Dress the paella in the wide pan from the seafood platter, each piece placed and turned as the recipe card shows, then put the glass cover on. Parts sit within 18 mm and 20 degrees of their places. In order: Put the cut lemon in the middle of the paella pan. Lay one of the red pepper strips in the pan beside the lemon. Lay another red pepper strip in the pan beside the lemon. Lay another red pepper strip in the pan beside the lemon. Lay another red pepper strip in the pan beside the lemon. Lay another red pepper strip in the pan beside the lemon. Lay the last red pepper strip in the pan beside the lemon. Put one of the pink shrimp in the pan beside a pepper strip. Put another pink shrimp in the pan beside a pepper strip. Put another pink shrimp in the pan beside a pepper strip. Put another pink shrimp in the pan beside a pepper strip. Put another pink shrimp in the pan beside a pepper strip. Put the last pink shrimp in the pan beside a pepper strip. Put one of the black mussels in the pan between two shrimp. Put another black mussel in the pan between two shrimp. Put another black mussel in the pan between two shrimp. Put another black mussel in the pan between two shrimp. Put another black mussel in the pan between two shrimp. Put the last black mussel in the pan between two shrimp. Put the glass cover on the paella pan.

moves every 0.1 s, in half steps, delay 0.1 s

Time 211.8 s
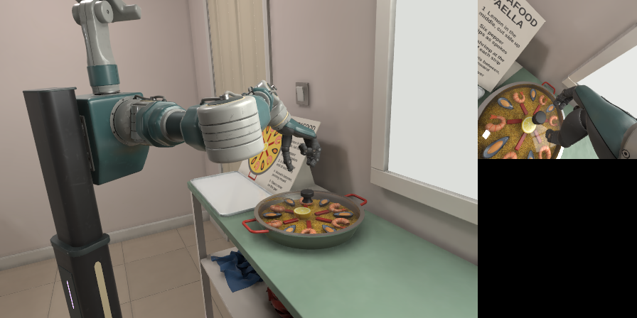C516 R537570473507600496593496537050t515514624i524579626m506579626r490540566l479539560e493527385

R471498491
hold
hold
hold
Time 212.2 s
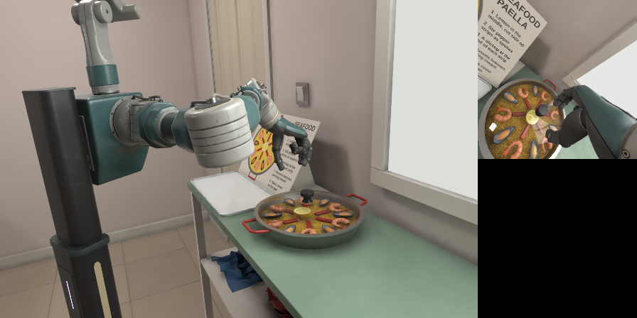C516 R534570472506600496593496537050t515514624i524579626m506579626r490540566l479539560e491528383

hold
hold
hold
hold
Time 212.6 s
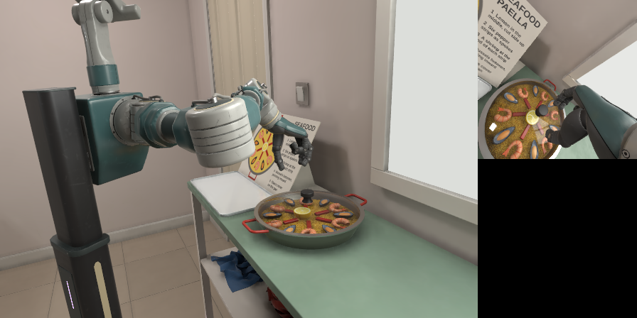C516 R534570472506600496593496537050t515514624i524579626m506579626r490540566l479539560e491528383

hold
hold
hold
hold
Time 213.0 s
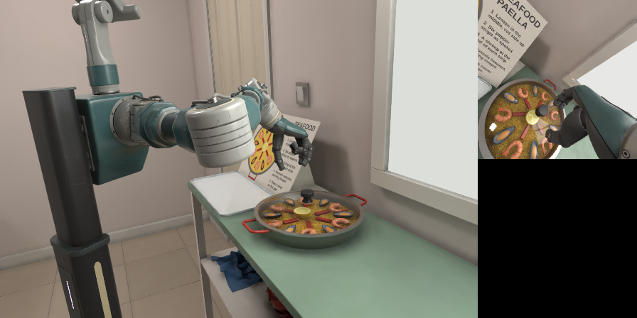C516 R534570472506600496593496537050t515514624i524579626m506579626r490540566l479539560e491528383

done
